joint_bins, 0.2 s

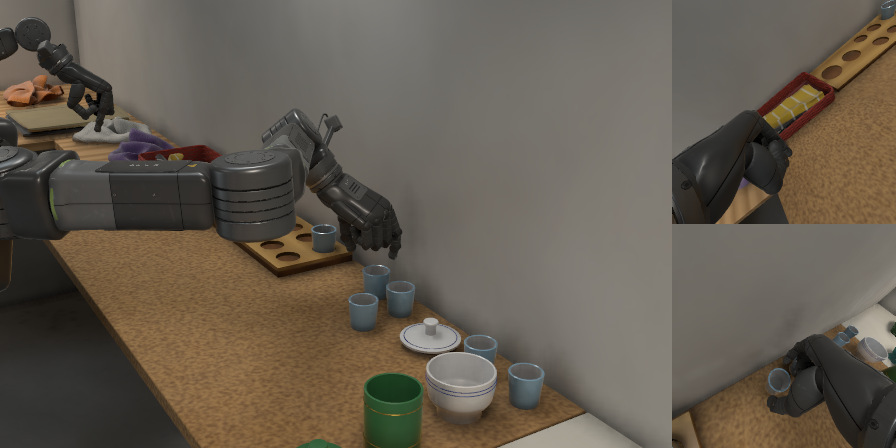R joints 110 63 -99 105 -126 91 -60, 567 -398 81, 26 8 -96, 31 -95 0, 37, tips 15 11 124, 15 82 126, 6 44 74, -10 40 66, -22 39 59. L joints 104 72 -78 95 100 -68 -1, 539 354 153, -5 -9 -99, -90 44 0, 0, tips 21 -44 81, 17 -48 125, 6 -43 74, -10 -40 66, -22 -39 60. Torso joints 166. Base. Camera -392 -1237 602, 68 65 -35, 69 -72 0

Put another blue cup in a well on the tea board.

125 132 127 127 125 122 126 99 128 128 128 128 128 128 128 128 128 128 128 128 128 128 128 128 128 128 128 128 128 128 0 128 128 128 128 128 128 128 128 128 128 128 128 128 128 128 128 128 128 128
